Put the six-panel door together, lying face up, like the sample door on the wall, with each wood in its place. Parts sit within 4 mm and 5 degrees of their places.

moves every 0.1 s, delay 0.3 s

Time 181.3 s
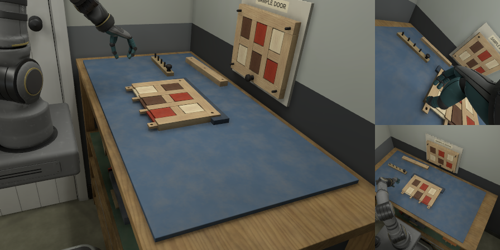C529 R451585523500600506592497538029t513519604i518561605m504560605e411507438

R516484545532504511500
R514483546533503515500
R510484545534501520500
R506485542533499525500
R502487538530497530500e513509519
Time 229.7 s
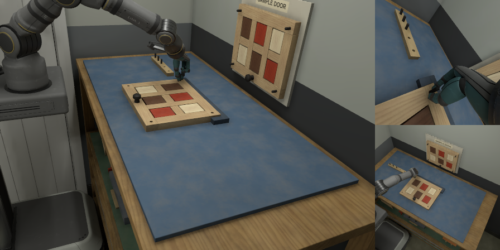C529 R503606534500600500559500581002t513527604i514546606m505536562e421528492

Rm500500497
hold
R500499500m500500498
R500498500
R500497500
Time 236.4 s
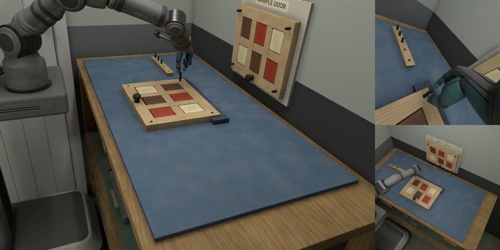C529 R504597533487599506559503580012t512522604i513556605m505536560e423531493

R493501493503500489500
R494500494503500490500
R496500496502500493500
hold
hold
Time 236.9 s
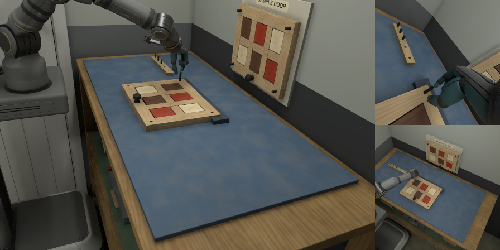C529 R501598530504599510560490580012t512522604i513556605m505536563e416525487

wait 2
R501500501
R501501502
R501503502
R500505501
R499506499
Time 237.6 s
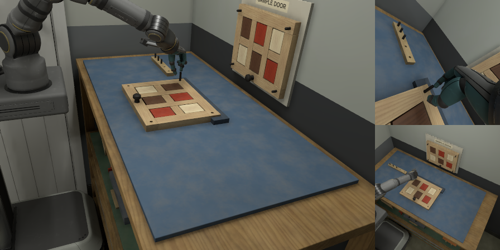C529 R501598530508599511559486580012t512522604i513556605m505536563e414524485

R498505498
R498507498
R499509499
R500512500
R500514500
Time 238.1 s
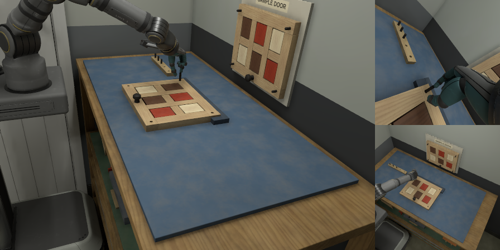C529 R501599530509599511559486579012t512522604i513557605m505536563e414525484

R500514500i500499500
R500514500
Ri500498500
R500508500
Ri500497500
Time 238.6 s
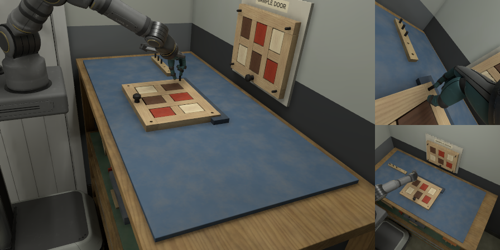C529 R500602530509599511559486579013t512522604i513557605m505536563e415526483

hold
hold
R500495500t500499500i500498500
R498485503499499501500
R492482520498494502500
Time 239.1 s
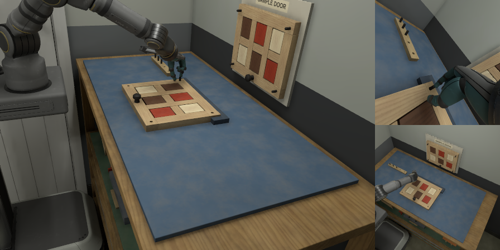C529 R500603530509599512559485579013t512522604i512557605m506536563e416527483

R484483541497488502500i500499500
R477491559496483502500i500501500
R474496568496481502500
R472499571495480502500
R472500572495480502500
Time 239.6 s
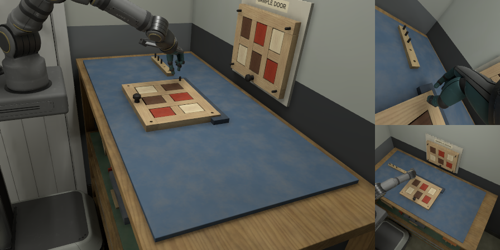C529 R497599537507599510553488584013t512521604i512556605m506536563e415524486

R472500572495480502500
R472501570495480502500
R474502564496482501500
R478505554496484501500
R485509537497489500500
